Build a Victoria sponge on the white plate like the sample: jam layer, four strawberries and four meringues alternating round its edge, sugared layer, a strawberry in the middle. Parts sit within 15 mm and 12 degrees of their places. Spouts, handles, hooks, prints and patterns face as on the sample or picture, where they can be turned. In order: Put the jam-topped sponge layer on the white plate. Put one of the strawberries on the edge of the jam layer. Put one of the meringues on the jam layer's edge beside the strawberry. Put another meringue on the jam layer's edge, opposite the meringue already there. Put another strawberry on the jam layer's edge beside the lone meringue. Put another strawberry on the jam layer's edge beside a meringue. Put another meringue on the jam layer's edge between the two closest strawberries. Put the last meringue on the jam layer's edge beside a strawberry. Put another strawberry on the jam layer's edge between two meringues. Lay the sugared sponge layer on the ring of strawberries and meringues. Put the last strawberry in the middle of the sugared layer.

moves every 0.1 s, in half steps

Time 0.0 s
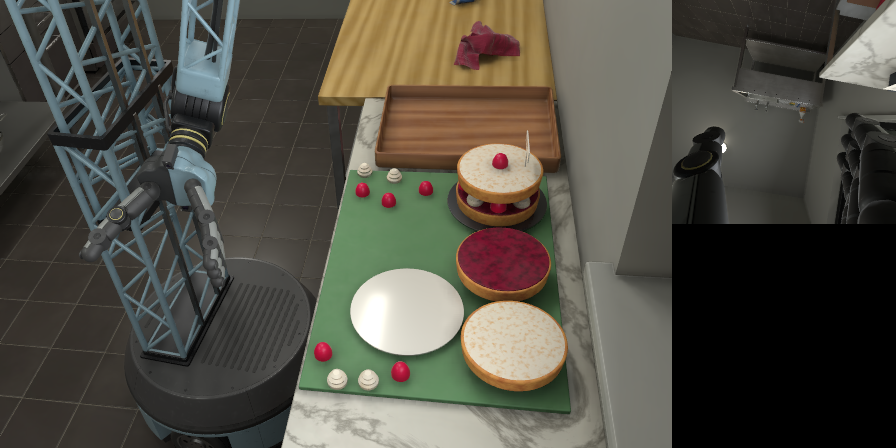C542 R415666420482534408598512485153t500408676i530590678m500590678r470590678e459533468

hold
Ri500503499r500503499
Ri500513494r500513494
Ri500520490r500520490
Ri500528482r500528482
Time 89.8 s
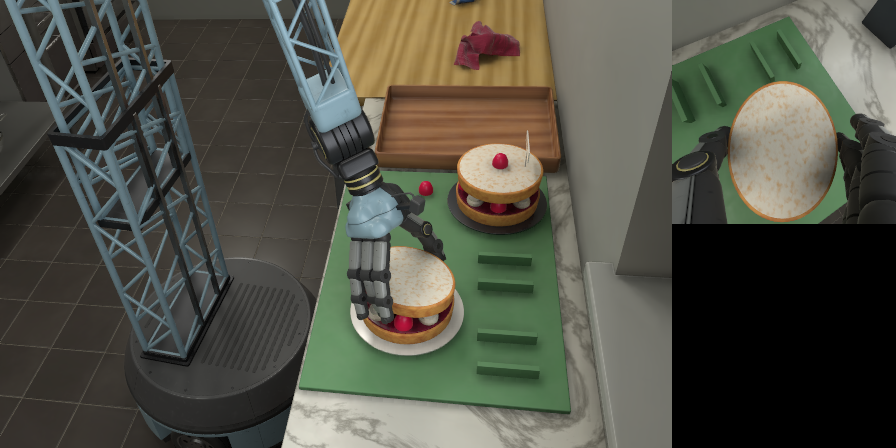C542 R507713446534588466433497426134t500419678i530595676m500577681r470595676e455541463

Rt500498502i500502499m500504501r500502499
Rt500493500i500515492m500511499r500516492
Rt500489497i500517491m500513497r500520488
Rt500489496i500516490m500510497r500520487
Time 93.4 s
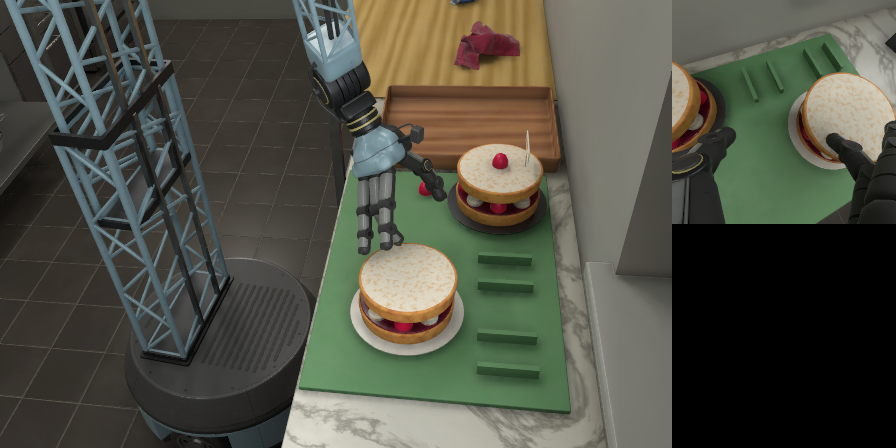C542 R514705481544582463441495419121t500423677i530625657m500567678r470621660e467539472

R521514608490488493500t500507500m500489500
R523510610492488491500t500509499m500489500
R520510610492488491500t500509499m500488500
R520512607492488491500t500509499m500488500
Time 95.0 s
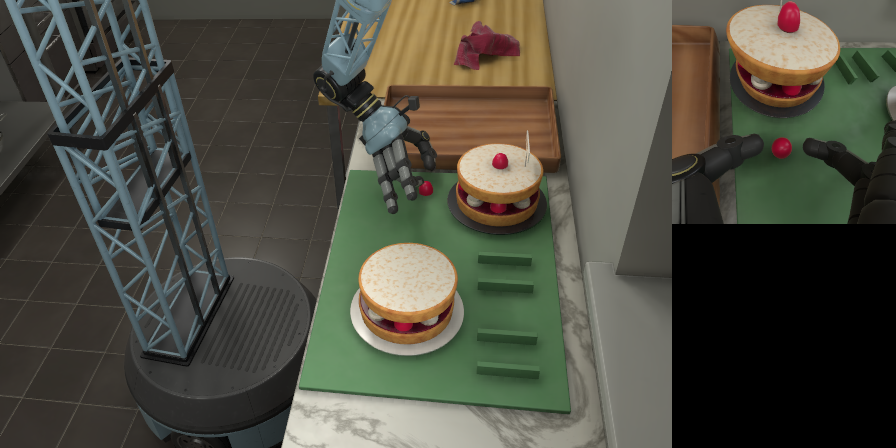C542 R525726531561569462457489411047t500463659i530625657m500533661r470621660e497579500

Rt500502499
Rt500500503i500499501m500497499
R498506499t500499501i500499500m500498499
R501520496498500499500t500503500i500500499m500495500
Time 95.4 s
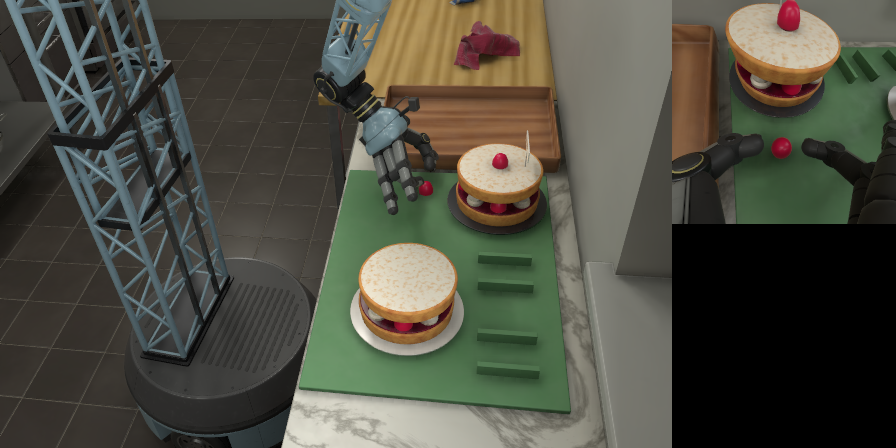C542 R525727531561569462457489411045t500463660i530623658m500531660r470621660e497580500

R502530494t500504498i500501499m500495500
R500530497
R498524499t500503499m500495500
R500516500t500505500m500495500
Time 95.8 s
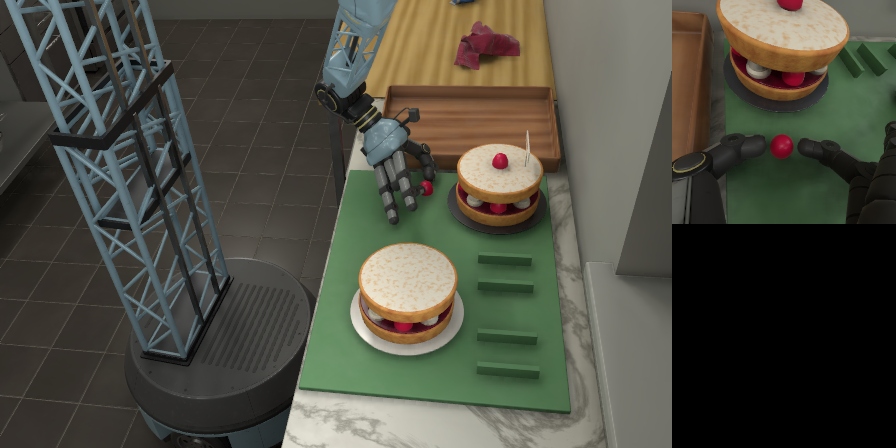C542 R525733530561569461457488411036t500467658i530625656m500526660r470621660e497585501

R500508500t500506500m500495500
Rm500495500
R500500500t500504499m500495500
Rt500504499m500495500
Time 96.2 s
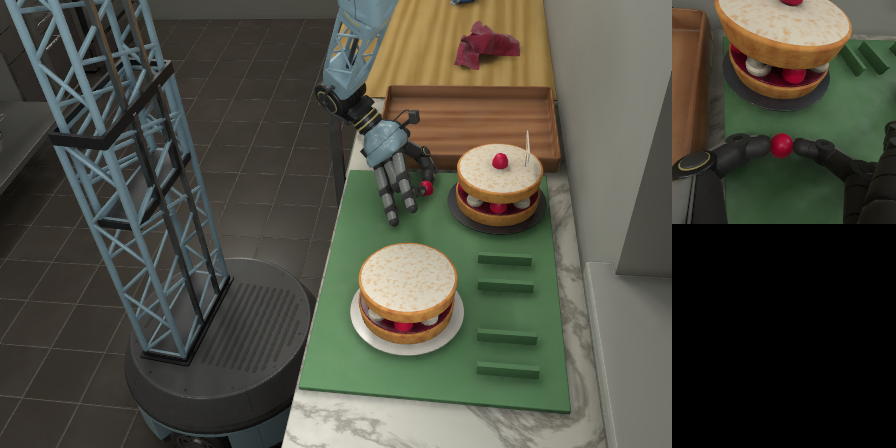C542 R525733530562569461457488411025t500472658i530625656m500520660r470621660e497586501

Rt500504500m500495500
Rt500500499i500499501m500499499
Rt500501499i500495505m500496498r500500499
Ri500493506r500497503
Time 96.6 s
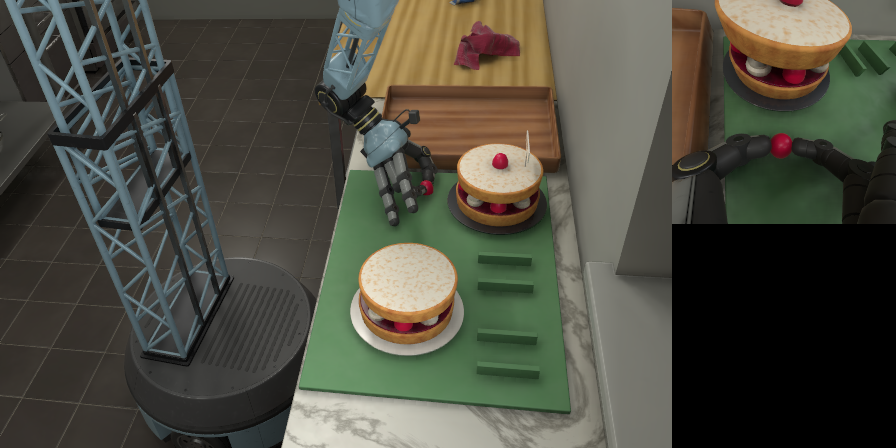C542 R525733530561569461457488411023t500473658i530624658m500519660r470621661e497586501

Rt500504499i500493506m500495498r500495504
R500492500i500492506r500496503
R500478500i500492506m500495498r500495504
R500456497i500492506r500494504
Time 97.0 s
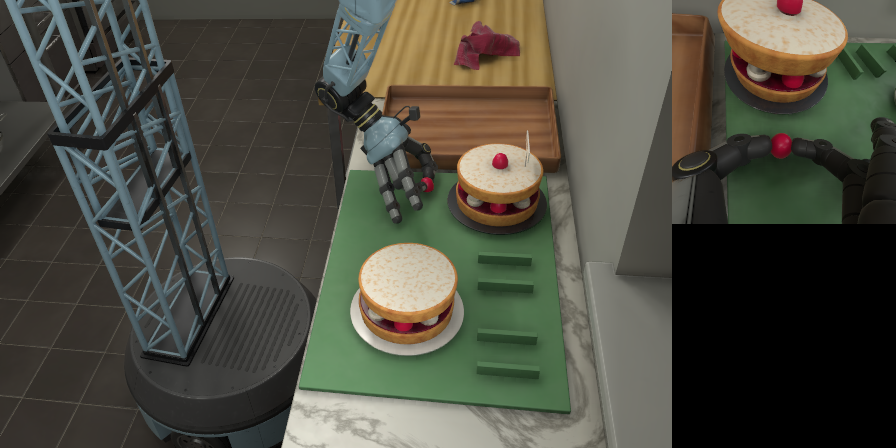C542 R525730530562569461457488411022t500473658i530613666m500518660r470615666e497584501

R498434493500502500500i500492505r500495504
R496416482500504500500i500494504r500497502
R494406471500506500500i500496503r500496502
R492408454500508500500i500495503r500499501
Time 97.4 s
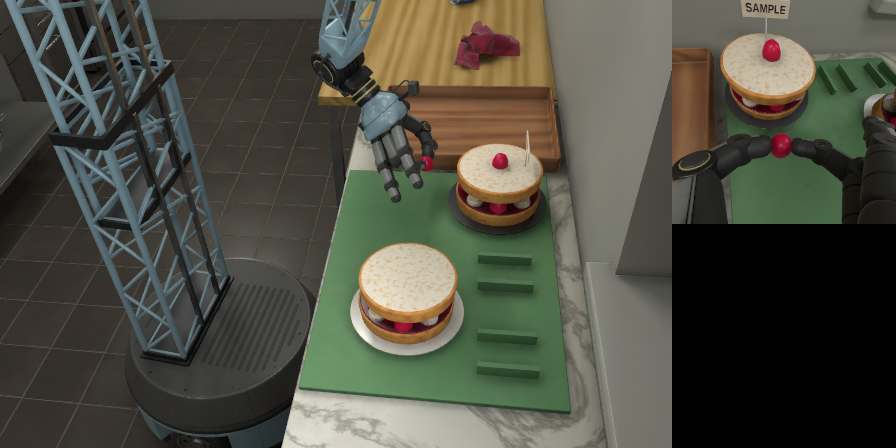C542 R524712526560569459454488412021t500473658i530607671m500518660r470608670e495568497

R488420436500508500500i500498501r500497502
R484438421500508500500i500500499r500497502
R481460408500510500500t500504498i500499500r500501499
R480478400501510498500
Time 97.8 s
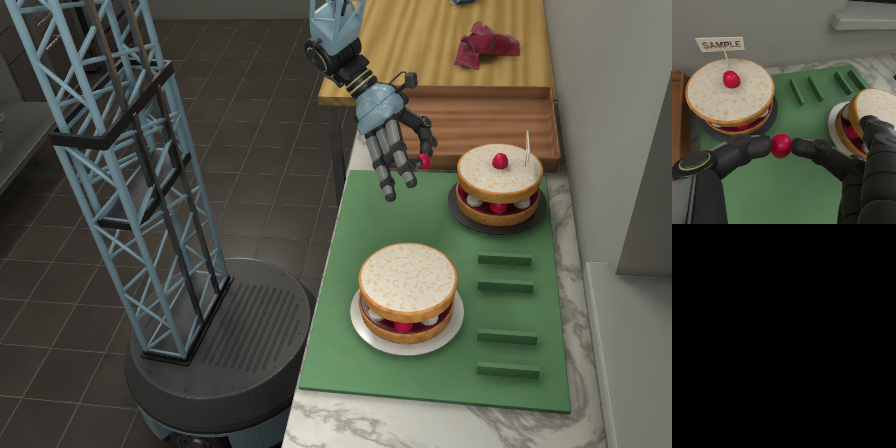C542 R521700508557569456448489415021t500474658i530604672m500518660r470604673e487551487

R478492396501510498500i500495502
R477498393500510500500
R478500396499510502500
R479500397500510500500
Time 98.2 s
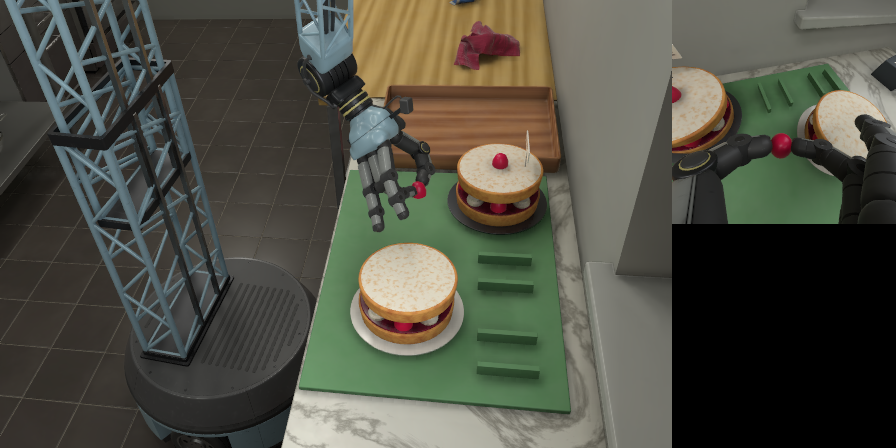C542 R516700485554569452442489419021t500474658i530599674m500518660r470606671e475545477

R479500397500510500500
R479500394500510500500
R478502396500508500500
R478506399500508500500
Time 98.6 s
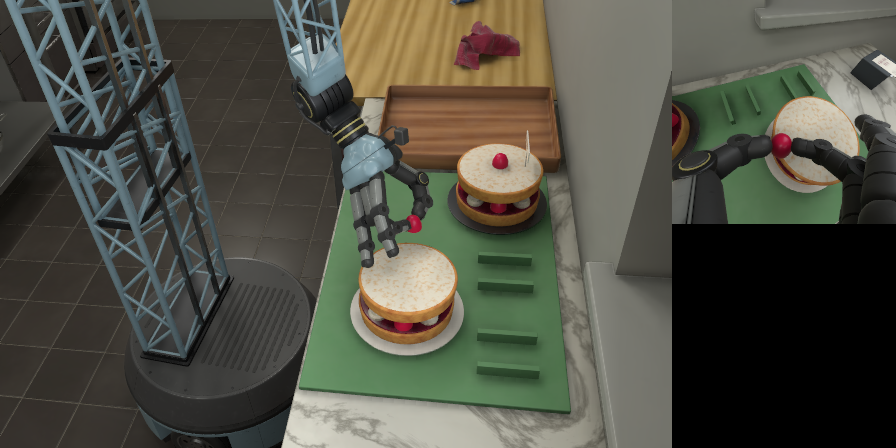C542 R511700462551569448437489423021t500474658i530599674m500518660r470606671e465542469

R479512402500508500500
R482520417500506500500
R487528440500504500500
R492526467
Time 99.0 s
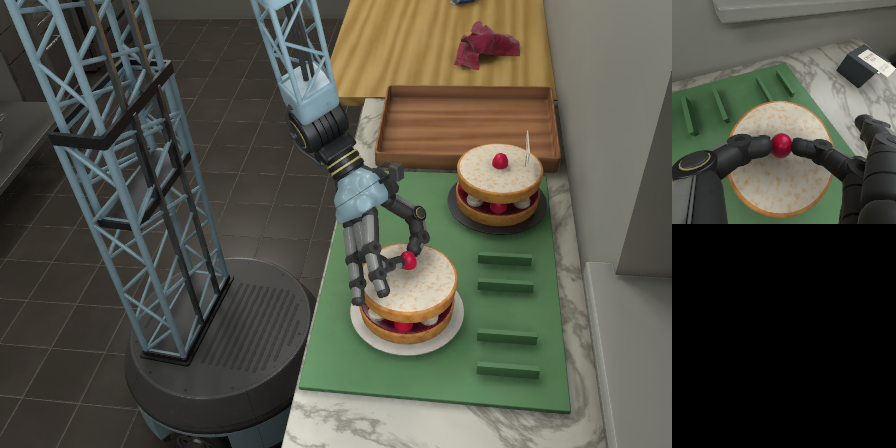C542 R507705446549569447434489426021t500474658i530599674m500518660r470606671e457544464

R498518486
hold
hold
hold
hold
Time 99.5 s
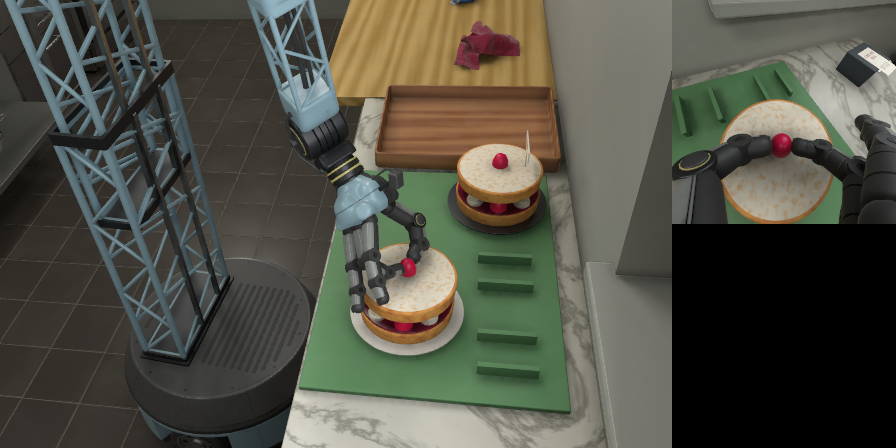C542 R507707445549569447434489426021t500474658i530599674m500518660r470606671e457547463

R500506500t500503499m500496499r500503498
R501510498t500501500m500499500r500501499
R501508498t500499500m500501500r500501500
R500504500
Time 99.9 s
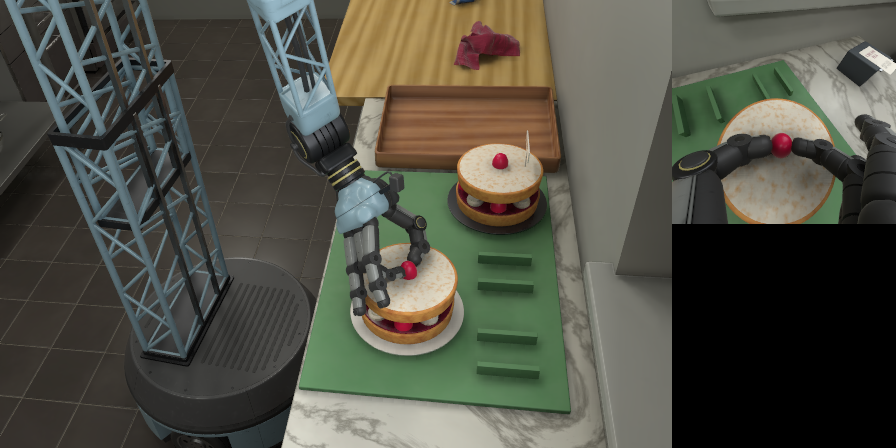C542 R507708445549569446434489426022t500473658i530599674m500519660r470605672e457548463

Rt500498500m500501500r500502499
R500500500t500498500m500501500
R500490500t500496500m500503500r500499501
R499476502t500493500i500508496m500510500r500506496
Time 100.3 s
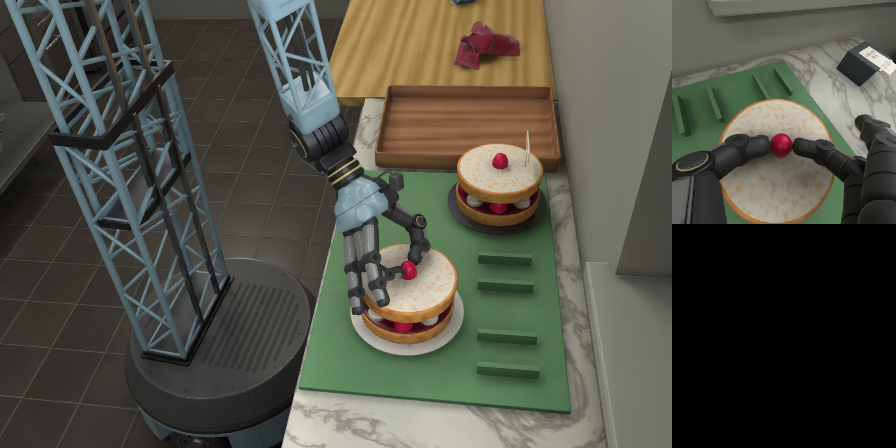C542 R507707445549569447434489426027t500471658i530600673m500521660r470607671e457547463

R495458506t500491501i500516490m500512500r500510493
R486448515t500490504i500519488m500513501r500507495
R472446531t500490509i500516489m500512506r500510492
R458450546t500490513i500511492m500512511r500509492
